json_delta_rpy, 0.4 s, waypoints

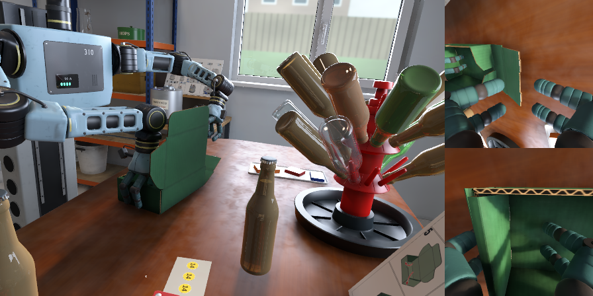R 424 -64 763, 0 -10 -99, -2 99 -10, 62, tips 19 -40 124, 19 38 122, -19 39 122, -19 -40 124. L 409 288 851, 1 -50 -87, 4 86 -50, 34, tips 19 25 109, 19 -25 109, -19 -25 109, -19 25 109. Base. Camera 907 -622 1136, -41 87 -29, 89 44 7

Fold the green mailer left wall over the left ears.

{"right": {"position": {"x": -0.4, "y": -1.9, "z": -6.3}, "rotation": {"roll": -1.3, "pitch": 0.1, "yaw": 0.0}, "grip": 0.59, "thumb": {"thumb_x": 0.0, "thumb_y": 0.3, "thumb_z": -0.1}, "index": {"index_x": 0.0, "index_y": 4.1, "index_z": 2.2}, "middle": {"middle_x": 0.0, "middle_y": 3.1, "middle_z": 2.2}, "ring": {"ring_x": 0.0, "ring_y": 0.1, "ring_z": 0.1}}, "left": {"position": {"x": 0.8, "y": -1.1, "z": 0.3}, "thumb": {"thumb_x": 0.0, "thumb_y": 0.2, "thumb_z": -0.1}, "index": {"index_x": 0.0, "index_y": -0.2, "index_z": -0.2}, "middle": {"middle_x": 0.0, "middle_y": -0.1, "middle_z": -0.1}, "ring": {"ring_x": 0.0, "ring_y": 0.3, "ring_z": -0.1}}}
